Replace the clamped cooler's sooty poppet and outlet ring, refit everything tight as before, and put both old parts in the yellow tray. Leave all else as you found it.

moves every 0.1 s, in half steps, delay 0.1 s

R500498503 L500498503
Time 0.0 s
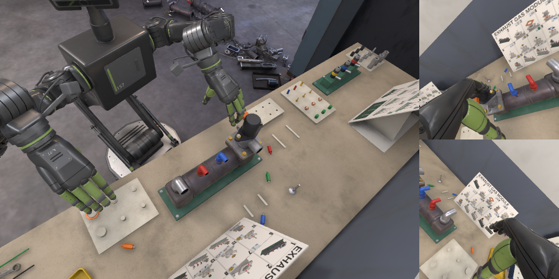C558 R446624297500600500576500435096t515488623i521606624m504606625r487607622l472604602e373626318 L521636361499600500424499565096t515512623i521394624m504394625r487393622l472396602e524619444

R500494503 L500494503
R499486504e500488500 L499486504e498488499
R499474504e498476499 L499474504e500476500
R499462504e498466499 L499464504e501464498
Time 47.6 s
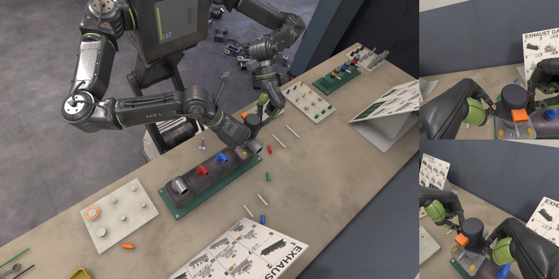C558 R538650348523590537584501445000t517539623i517552623m507544567r490542559l479541554e431621344 L558651365476590464416499554000t512460623i516444625m507456565r490459558l479459553e592626459

R499508502501480498500t498493501i499510502m500499503r500499504l500500503 L493500499498482499500t501499500i500500499l500501500
Rt498491501i499510501m499500506r500499505l500499505 L496500499500496500500t501502500i500496500r500501500
Rm499500506r500499505 Lt501505500i499493500m500500502r500501501l500501501
Rt499496500 Lt503508501i499493501m500501504r500501504l500501504
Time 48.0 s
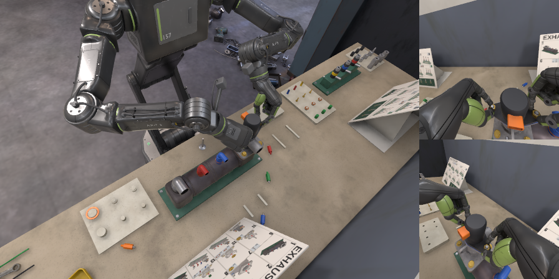C558 R538651348518590540591500459007t516531624i516562625m506543572r490540564l478540558e433622344 L558651365482590460409500542000t512463623i516442625m507456566r490459558l478460553e590628453

Ri499502500 Lt502507501m500500506r500501506l500501505
Lt503507501i500497500m500500502r500500505
R499498502500504500500i499502500 L499498502500502500500t502505501m500500502
R496500505499530502500e493518505 L503498500500530500500t501502500m499500502r500500502l501500502
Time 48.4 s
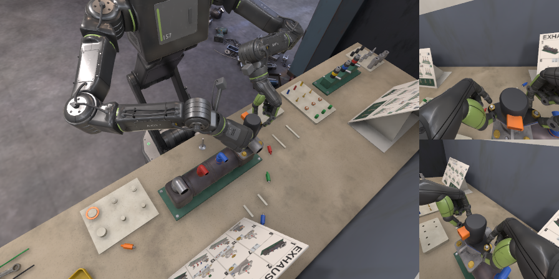C558 R538652348518590540591500458010t515529624i515564625m506544574r490540566l478539559e432622344 L558651365481590460409500542010t515471624i515436625m507457571r490460564l478461558e589628453

R493500505499562502500e491530508 L504498498500562500500
R494498508500580500500e502524507 L506498499500580500500t499499500m500500502
R495498509500586500500 L506500499500586500500
R498498509500584500500 L505496497500584500500e514476527
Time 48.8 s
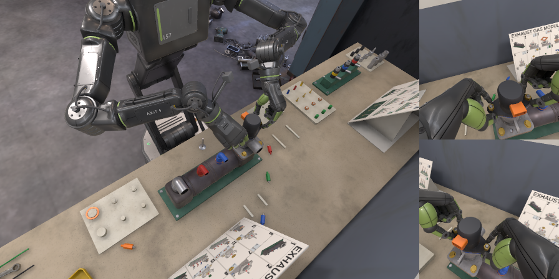C558 R537652348536590525556501417011t515529624i515565625m506544574r490540566l478539559e432627346 L558652364464590477444499583011t515472624i516435625m506457574r490460566l479461560e595625464

R498496506500582500500 L505496494499580502500
R496496505499572502500t500505500i500497500 L505496494499570502500t500495500i500503500
R498498506499542502500 L500496497497542500500i499499500
Ri500497500 Lt500495500
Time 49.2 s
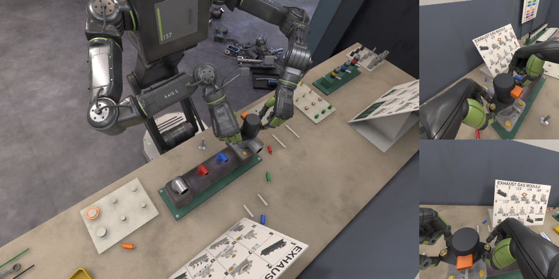C558 R538651349544590505511500401008t513530624i515563625m506544574r490540566l478539559e444629347 L559651364456590496489500599008t515468624i515435625m507457574r490460566l479461560e595622463

Rt501505500i500496500 Lt500499500i500502500
Rt501504500 L497498500500500500500t501495498i501508498m500500498r500500498l500499498
Rt501503499i500499499 Li501507499m500500497r500500497l500500497
Rt501507498i501495498m500500498r500500498l501500499 Lt501494498i501507498m500500497r500500497
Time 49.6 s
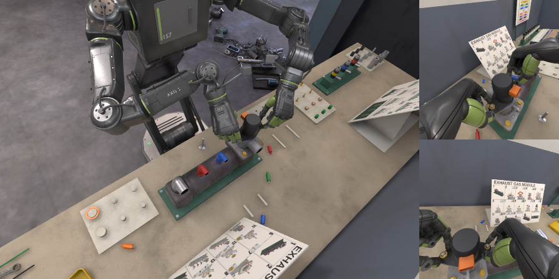C558 R537651349544590505510500401005t514532625i515561625m506544574r490540566l478539559e445629347 L558651364456590496490500600004t515466624i516439624m507457572r490460564l479461558e595622463

Rt502512496i502490497m500500497r500500497l501500497 Lt501493498i501505499m500500497r500500497l501500497
Rt502513496i502490497m500500497r500500497 Lt501492498i501506498m500500497r500500497
Ri501489497m500500497r500500497l501500497 Lt500496499i500501500m500500497r500500497l501499498
R498500499500494500500m500500497r500500497 L496498502500494500500t500496499i500502500m500500497r500499497l500500498
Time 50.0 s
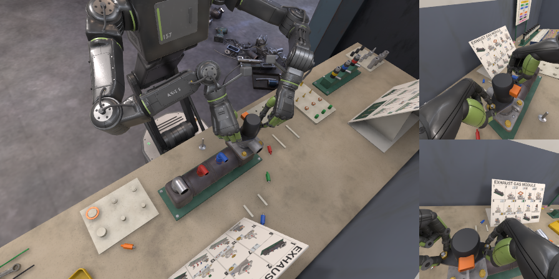C558 R537651349544590505510500401000t516538623i517557624m506544571r490540563l479539556e445629347 L558651364456590496490500600000t516464623i516442623m507457569r490460561l479461555e595622463

R500500497500466500500t500507498m500500497r500500497l500500498 L496498505501466498500t500499500i500499501l500499498e501508511
R499500494500436500500t500508497i501492497m500500497r500500497l500500498 L495500506501438498500t500498500m500499498r500499499e494532511
R498500493500420500500t500508497m500500497r500501497l500500498 L494500508500422500500t500497500i500501500r500499499l499499499e488540498
R498500493501416498500m500500497r500501497l500501498 L492498507500414500500t500495499i500504499m500499499
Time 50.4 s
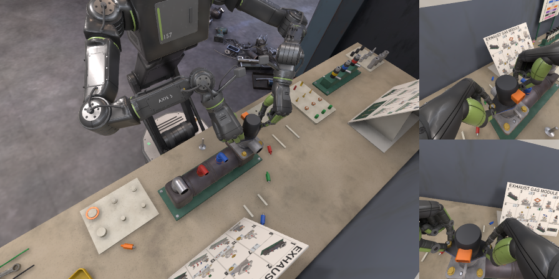C558 R538651349537590521549500413000t517541622i517554623m506544567r490540559l479539553e435627346 L558651365461590480452499588000t516462623i516442624m507456566r490459558l479460553e594627465

R499500492501414498500i501494498m500500497e468474492 L492498504500414500500t500494498i500506498m500499498r500499499l500499499
R502498491501416498500t498505499m500500497r500501498l500501499 L492496504498416499500t500497499i500503499m500500499
R500498490500432497500t499502500i501497499m500500499r500501500 L493496502498430499500t501498500i500501500e475502439
R498500493500464497500t499500500i500502500m500500501r500500501 L493498499498462499500t502500500i500499500m500500501l500501501
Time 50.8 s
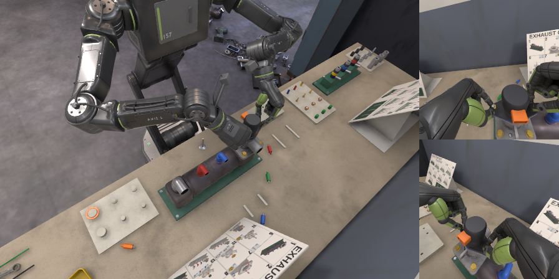C558 R538651349519590540589501455000t519543622i517550622m506544564r490542557l479541552e433623345 L558651365480590461411500545000t513462623i516444624m507455565r490458558l479459552e589630455

Rt499497500i499505501m500500502l500499501 Lt502501500i499498500m500500501
Rt498495500i499507501 Lt503503500i500496500
Ri499506501 Li500496500
hold
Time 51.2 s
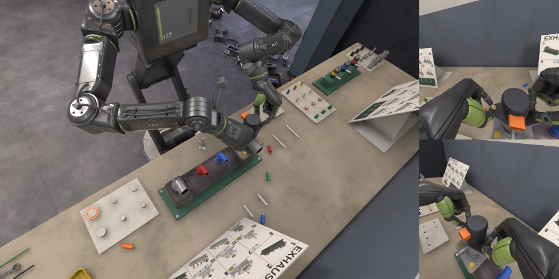C558 R538651348518590540591500459000t520541622i517556623m506544566r490541558l479540553e433624345 L558651365482590459409500541002t512465623i516441624m507455565r490458558l479460553e589630453

R496500499 Li499500500
Rt496497500 Lt503499499i500501500
R496500502499512502500 L500498500502514501500i500501500
R493502502499542502500t495497501e486506501 L504500498502544501500t503499499
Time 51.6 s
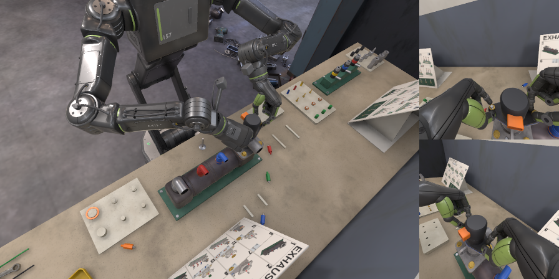C558 R538651348519590540589500455000t521539621i516558623m506544566r490541558l479540553e433623345 L558651364480590461411500545005t515467623i516439624m507455565r490458558l479460553e589629454

R492502504499570502500t495497501 L504500498503570500500t502498500
R492504507499584502500t494497501 L506500499501582498500
R494504508499588502500i500499500 L505500497500586500500e520478542
R495504509500586500500t495496502 L505500494499586502500e513470516
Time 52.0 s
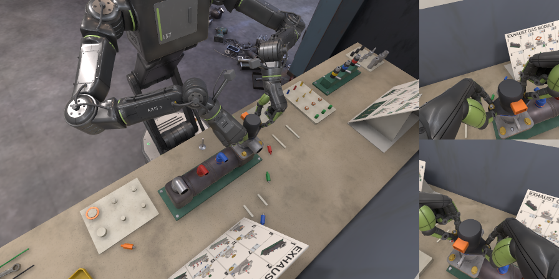C558 R537651348537590522551500414000t518539621i516559624m506544566r490541558l479540553e434625345 L558651364463590479450499586004t517466623i516439624m507455565r490458558l479460553e594626464

R497504507500582500500t495493503i499503501m500500503r500499502l500500502 L503498493499582502500t499503501i499497501m500501503r500501503l500500502
R496502505499560502500t498498501i499502500m500499508r500499508l500499506 L501498496499560502500t499498500i500501500m499501508r500502508l500501506
R495500503497528500500t502507498i500497499m500500505r500500505l500500504 Lt499493498i501505499m499501505r500501505l500501504
R496500502498508499500t502510497i501489497m500500499r500501499l500501499 L496498502498506499500t500491497i501507498m500500499r499500500l500500499
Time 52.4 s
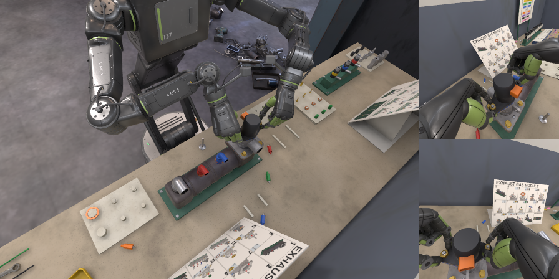C558 R538651349544590505511500401004t514534623i516561624m506543571r490540563l479539557e443627347 L559651364456590496490499599005t516467624i516438625m506457571r490460563l479461557e595623463

R496498502500502500500m500500497r500500497l501501497 Lt500490497i501508498m500500497r500500497l501499498
Rt500506498i501493498m500500497r500500497 L494498501500500500500m500500497r500500497l501499498
Rm500500497r500500497l500501498 Lt501496499i500502499m500500497r500499497l501499498
R498498499500478500500t500507498m500500497l500500498 L496500502500480500500t502497500
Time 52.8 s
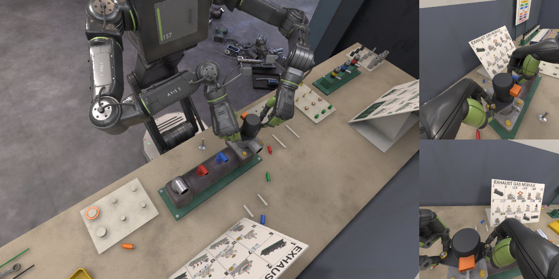C558 R537651349544590504510500400001t515535623i516559624m506544568r490541560l479540554e444628347 L559651364456590496490500600001t514465623i516441624m506457568r490459561l479460555e595623463

R501500496500446500500m500500497r500501497l500500498 L495500506501446498500t502496499i500503499m500500497r500499498l500500498e501508514
R501500496500424500500t501509498i501492498m500500497l500501498 L494498508501424498500t502493498i500505499m500499498r500499498l500500498
R499500494503416500500 L492498507500416500500t502492498i501506499m500499498r500499498
R501500493501414498500m500501498r499501499e462478493 L492498504497414500500t502491497i501508497m500499498l500499498
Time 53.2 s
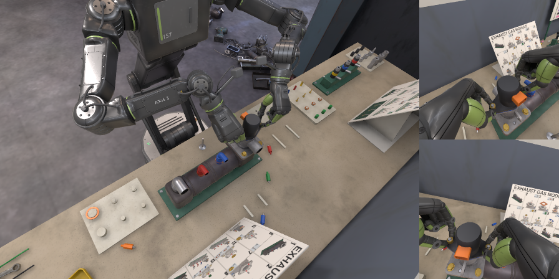C558 R538652349535590525557501418000t516536623i516558624m507544564r490542557l478541552e433625345 L558651365464590477444499583001t514464623i516441624m506456564r490458557l479459552e594625464

R503498493500418497500t499509497i501491497 L492496504497416500500r500499498
R503498493501424498500t499508498i501493498 L493494502498422499500t503491498i501508498
R502496494501450498500t499504499i500498499e514492499 L494494501498446499500t501497499i500503499r499500500
R501496496500480497500t499500500i500502500m500499501r501500500 Lt501501500i500499500m500500501r500501501l500501501
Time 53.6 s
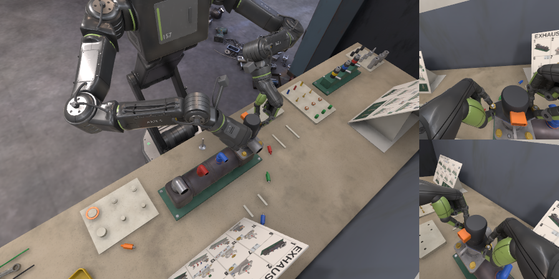C558 R538652349519590540589501455001t518535624i516556624m507545563r490542556l478541551e432623344 L558651365480590461411500546001t513464623i516441624m507455563r490457556l478458551e591628456

Rt499499499i499504500 Lt501503500i500497500
Lt501502500
Ri500502500
R497498500500502500500 Li499500500
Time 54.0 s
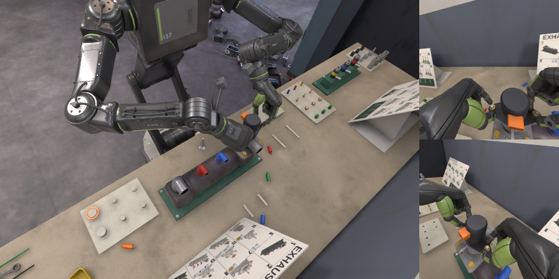C558 R538651348518590540591500459006t518531624i516560624m507544564r491542557l478542551e433622344 L558651365482590460409500542006t514468624i516439624m507455564r490458557l478459552e589628453

R495500503499526502500e493516505 L503498500500526500500i500501500e515490525
R493500505500560503500e491530508 L504500498500560500500t501499500
R494500508500578500500t498502500e499526507 L506500499502578501500t501501500i500499500m500501501r500500501l501500501
R495498509500584500500t499502500 L506500499502586501500i500499500
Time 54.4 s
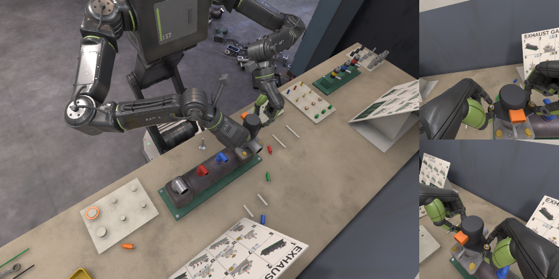C558 R537652348528590533575501434005t517532623i516560624m507544564r491542557l478542551e431625345 L558651364471590468425499566006t514468624i516439624m507455564r490458557l478459552e592626458

R498500509499586502500t499502500 L505498497500586500500t500501500m500500501r500500501e515478530
R498498509499582502500t500501500 L507496495497582500500m500500501
R497496507498574499500t499497501i499501502m500500511r499498510l501498508 L504496495497572500500t500497501i499496501m500500509r500502508l500502507
R498498506500546500500 L500498497499544502500
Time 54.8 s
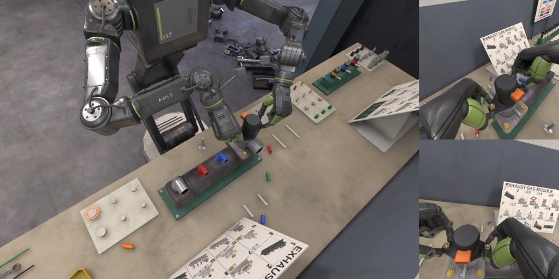C558 R537651348543590510523500403004t516533624i516561624m507543564r491542557l478541551e439628346 L558651364457590491477499597007t514469624i516438624m507456566r490458558l479459553e595622465

R499498504499516502500i500498501 Lt500497501
Rt500503499i500497499m499501502r500500502 L496498502498504499500t501497499i501504499
R496500502t500509498i501492497m500500498r500500498l500500499 Lt501493497i501509498m500500498r500499498l500499498
Rt501514496i502489496m500500497r500500497l500500497 L497498500500500500500t502489496i502514497m500500497r500500497l501500497
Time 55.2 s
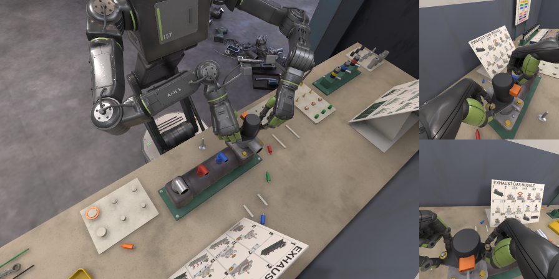C558 R537651349544590504510500400003t515533624i516559625m506544574r490540566l479539559e445629348 L558651364456590496491500600004t515466624i516438625m507456573r490460565l478461559e595622463

Rt501510497i502491497m500500497r500500497 Lm500500497l501499497
Rm500500497r500500497l501500497 Lt501489497m500500497r500500497l501499497
R497498500500494500500t500508498m500500497r500500497 L496498502500494500500i501508497m500500497r500500497
R498508499502468501500t500506499i500495498m500500497r500500497l501501498 L492508504503468500500t501495499i500503499l500500498
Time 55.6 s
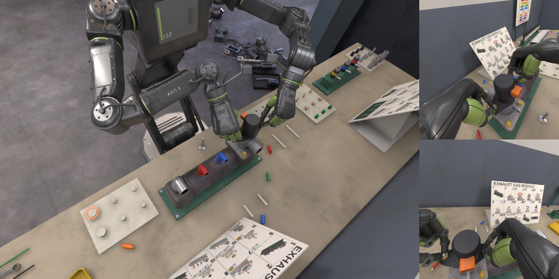C558 R538650349544589504511499401000t516541621i518553623m506544570r490540562l479539555e444629347 L559649364456590494488501599000t515458622i517446623m507456570r491460561l479460555e595622464

R499514494503438503500m500500497r500500497l500500498 L488514506503440500500t501495499i500504499m499500497r499500497l500500498e494532508
R498510493503422503500m500500497r500501497l500500498 L487510507503424500500m500500497l500500498e487548500
R498510493502414501500m500500497l500500498 L487510507502416501500m500500497r500499497l500499498
R499510494500414500500m500500497r500501498l500501498e465476492 L486510504500414500500m500500497l500499498
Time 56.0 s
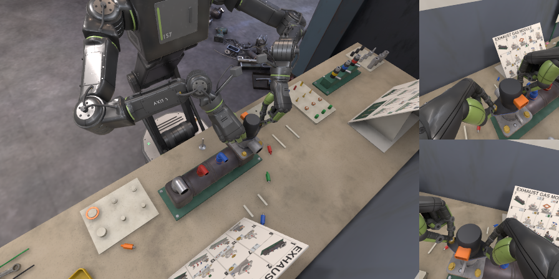C558 R538650349536590524554500416000t518542622i517553623m506544567r490541559l479540553e435627346 L559650365463590477447500585000t513458622i517447623m507456566r490460559l479460553e594626465

R501510493500416500500m500500497r500501498e492478494 L487510503500416500500m500500497
R501508493501430498500e510490498 L489508501500428500500t503497499i500502499m500499498r500499499l500499499e472506436
R499506494501460498500 L491508498500458500500i500501499e483498458
Rt497504498i501496499m500501499r500501499l500501499 Lt503498499r499499499
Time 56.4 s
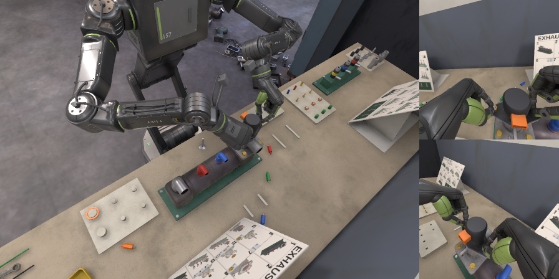C558 R538650349519590540590500456000t520542622i517552622m507544564r490542557l478541552e433623345 L558650365481590460410500544000t513458622i517447623m507455563r490459557l478459551e590629455

R497506497m500501499 Lt503496499i500502499r499498499
Rr499502499 L497506495t503495499i500504499
Rt496504499r499501500 Lt503496499i500503499r500499500
R495500496t496499500i499501500m500499503r500499502l500499501 L497502495t503502500i500498500m500501503r500501502l501501502
R495498496t495490502i498509502m500497506r500498506l501498505 L497500495t503510502i499491502m500503506r500501504l501503504
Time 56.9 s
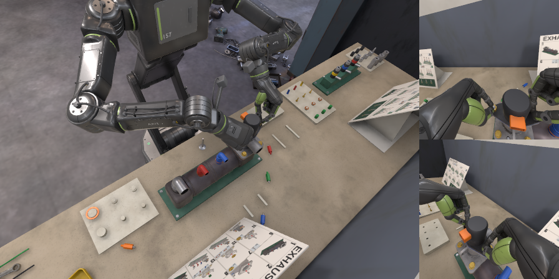C558 R538650349518590540591500458000t520542622i517552623m507545563r490543556l478542551e433623345 L558650365482590460409500542000t513458622i517447623m507455563r490457556l478458551e589629453

R497498497t495486502i498514502m500499509l501498508 Lt502515503i498487503m500501509r500502508l501502507
R496500499500510500500t495485502r500499504 L497500497500510500500t502515503r500502507
R492500501500540500500t495489501m500500505r500500502e486506501 L498502499500540500500t500514502m499499504r500501505
R491500508499568502500t498495501m499500502r500500502l500500502 L503500500500568500500t500505500m499500502l500500502
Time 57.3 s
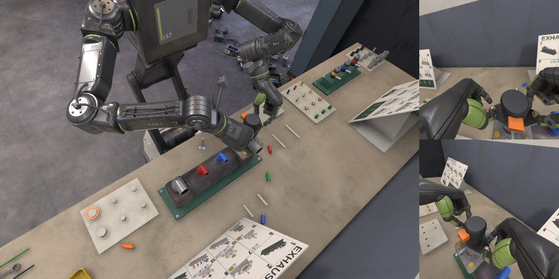C558 R538651347521590539588501452012t515528624i515566625m507544572r490541562l479539558e431623345 L558650364479590462412500548012t515472624i515434626m507456572r490460564l479461558e591628456

R493498512499580502500t500500501m499500502r500500502 L506500502500582500500t500500499m500500502r500500501
R497498510500586500500t501502500r500500502 L506498499500586500500t500498500r500500501
R499498507500586500500r500500502 L507498495500584500500m500500501e513474519
R498500506500582500500 L505498494499582502500e505476497
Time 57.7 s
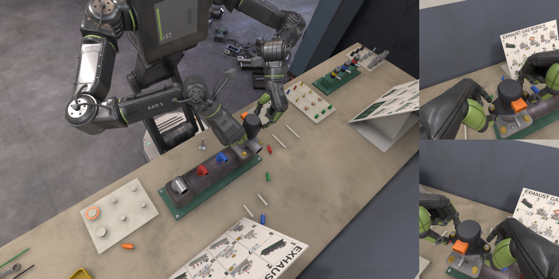C558 R537651348537590523552500414015t514526625i515567625m506544574r490541564l478539560e433625345 L558651364463590479449499586014t515474624i515433626m506456574r490460566l479461559e594626464

R498500506498564499500 L502496494499562502500
R497498503499532502500r500499501 L500494497497530500500
hold
R497498503500500500500 L496498502
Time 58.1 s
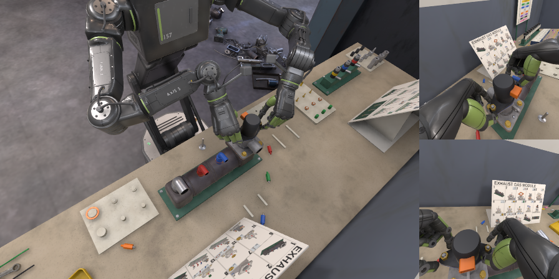C558 R538651348544590504509500400014t515527624i515567625m506544575r490540566l478539560e445626347 L559650364456590496491500600014t515474625i515433626m506457574r490460566l479461560e595623463

R497498503
hold
hold
L499498502
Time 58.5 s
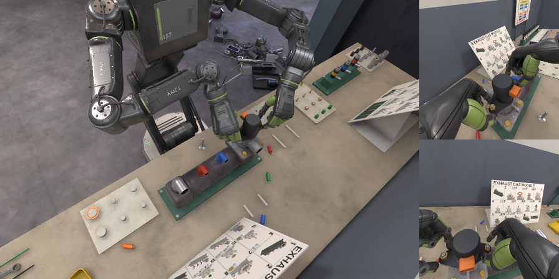C558 R537651349544590504509500400014t515527624i515567625m506544575r490540566l478539560e445627347 L558650364456590496491500600014t515474625i515433626m506457574r490460566l479461560e594623463

hold
hold
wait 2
R496502502500506500500t501503500i500499500 L496498502500508500500t500499500i500501500
R493506502500510500500t501507499i501494499m500500498r500501498l501500499 L494500501500518500500t500498499i500503499
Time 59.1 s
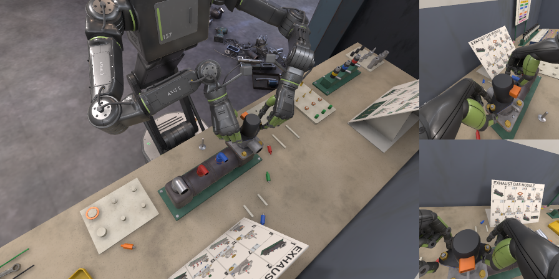C558 R537651348544590504509500400014t515527624i515567625m506544575r490540566l478539560e445627347 L558650364456590496491500600014t515474625i515433626m506457574r490460566l479461560e594623463

R495504503t500502500i500499500m500500499r500501500l501500500 L496502499500522500500t500498500i500501500
Rt500507499i500494499m500500499r500500499l500500499 L497504500500518500500
Rt499498500i499502501m500500501r500500501l500500501 L497502500500510500500
hold
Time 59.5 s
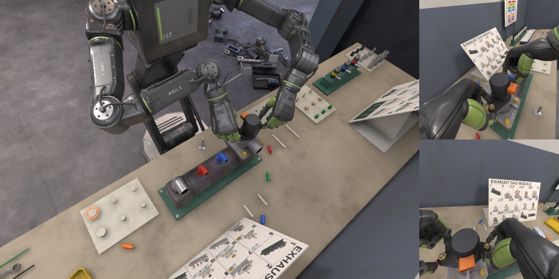C558 R537651349544590502505500400008t516531624i516562625m506544573r490540565l479539559e445627347 L558651364456590502505500600011t515472624i515435625m506457574r490460566l479461560e593624460

Rt499497500 Li500499500
Rt499503500i500495500 Lt500495500i501505500
Rt500504500
Rt500505500i501494500 Lt500495500
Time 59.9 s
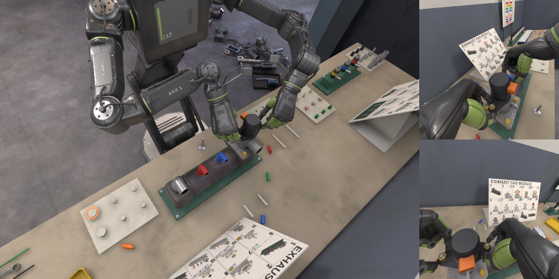C558 R537651349544590502505500400010t515529624i515564626m506544574r490541566l479539560e445627347 L558651364456590502505501600010t515471625i515436625m506457574r490460566l479461560e593624460

Rt500505500i500499500 Lt500497499i500505499
Rt500504499i501496499l500500499 Lt500493498i500508498m500500498r500500498l500500498
Rt500509498i501490497m500500498r500500498l500500498 Lt501488496i502512496m500500497r500500497
Rt501513496i502486495m500500497r500500497l500500497 Lt501488496i502512496m500500497r500500497l501500497
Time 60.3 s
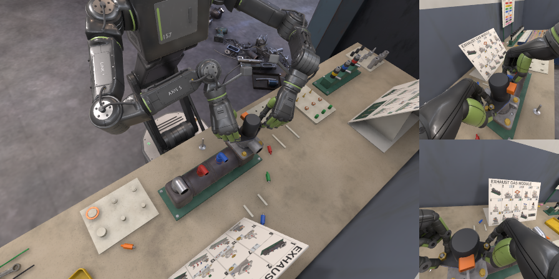C558 R537651349544590503505500400007t515531625i516561626m506544574r490541566l479539560e445627347 L558651364456590502506501600002t515466624i516441625m506457574r490460566l479461559e593624460

R499502502t501513496i502486495m500500497 Lt501490497m500500497r500500497
Ri502490496m500500497r500500497l501500497 Lt500494498i500505498m500500497r500500497l501499498
Rm500500497r500500497 Lt500495499i501505498m500500497r500500497l500500498
Rm500500497l501501498 Lt500494498i501506498m500500497r500500497l500500498
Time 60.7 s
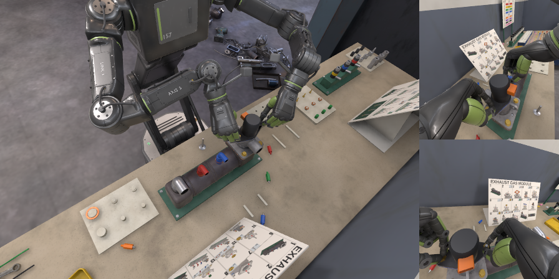C558 R537651348544590502505500400000t516538623i517555624m506544570r490541562l479539556e445627347 L558649363456590502505501600000t516459622i517447623m506456570r490460561l479460556e593623460

Rm500500497r500500497l500500498 Lm500500497r500499497l500500498
Rm500500497l500500498 Lm500500497l500500498
Rm500500497r500501497l500500498 Lm500500497r500499498l500499498
Lt500496499i500504499m500500497r500499498l500499498
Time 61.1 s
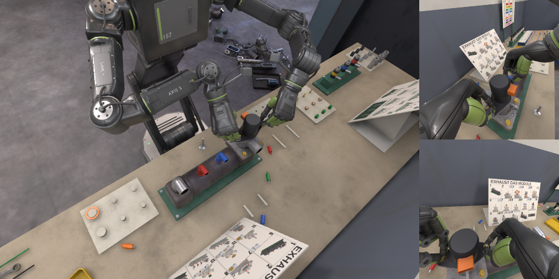C558 R537652348544590502505500400000t515538623i517555624m506544567r490541559l479540554e445627347 L558649363456590502506501600000t516459622i517447624m506456566r490459558l479460553e593623460

Rt501507498m500500497r500501498l500501498 Lm500499498
Rr500501498 Lt500497499i500503499m500499498r500499499l500499499
Rt501506498i501491497m500501498 Li500502499m500499499
Rt501504499i501492498r500501499l500501499 Lt500501500i500499500m500500502r500500501l500500501
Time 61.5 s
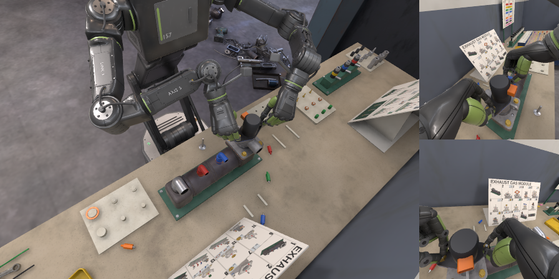C558 R537651349544590502505500400000t515538623i517556625m506544564r490542556l479541552e445627347 L558649363456590501505501600000t515460622i517447624m506455563r490458556l479459551e593623460

Rt500503499i500493498 Lt500507501i499492501m500501507r500501506l500501503
Rt500501500i501495499 Lt500512502i499488502m500503509l500502507
Ri500496499m500500501r500500501l500500501 Lt499512502i498488502m500501508r500501506l500502507
Rm500499502r500500502 Lt499508502m500500505r500501505
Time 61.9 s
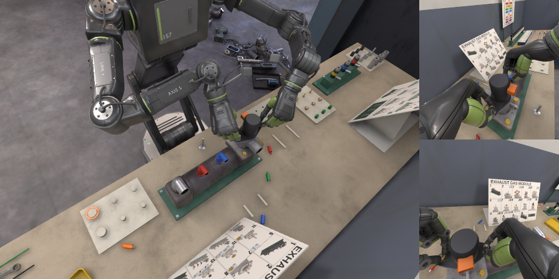C558 R537651348544590502505500400000t515538623i516555625m506545563r490543556l479541551e445627347 L558651364456590502506500600001t516465623i516440625m506457569r490459561l479460555e593624460

Rt500501500m500499502l500500502 Lt500503501i499496501
Ri501496499m500499502r500499502l500499502
Rt500501500i501497499m500500502r500499502
Rt500500501i500499499m500500503r500499503l501499502
